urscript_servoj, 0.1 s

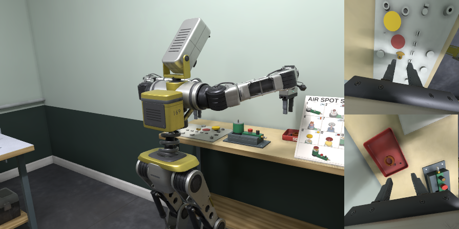R joints 106 44 -106 68 102 -90 -64, 544 -327 154, 0 0 -100, -100 8 0, 50. L joints 93 47 -95 110 91 -86 -25, 415 180 88, 0 0 -100, -100 -4 0, 30. Torso joints 405. Base. Camera -975 -908 536, 71 67 -23, 67 -74 -6
servoj([1.8420, 0.7741, -1.8441, 1.1792, 1.7822, -1.5688, -1.1167]) # right
rq_move(138) # right
servoj([1.6266, 0.8257, -1.6593, 1.9280, 1.5872, -1.5078, -0.4326]) # left
rq_move(186) # left
set_torso([0.405])
set_base([0.000, 0.000, 0.0000])

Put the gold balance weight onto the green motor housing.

servoj([1.5580, 0.8550, -1.6918, 1.9185, 1.5130, -1.4481, -0.4306]) # left
set_base([0.000, 0.000, 0.0001])
